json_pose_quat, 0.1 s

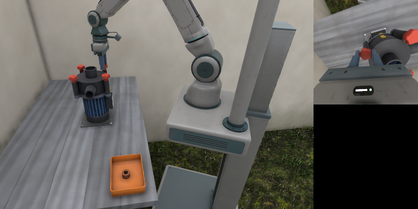R 567 -48 1022, 0 0 -100, -26 96 0, 36. Base. Camera 32 814 1401, 24 -82 -52, -96 -29 2
{"arm": {"position": [0.567, -0.048, 1.022], "rotation": [0.001, 0.133, -0.991, -0.001], "gripper": 0.036}, "base": [0.000, 0.000, 0.000]}

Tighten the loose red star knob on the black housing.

{"arm": {"position": [0.567, -0.048, 1.020], "rotation": [0.001, 0.128, -0.992, -0.001], "gripper": 0.054}}
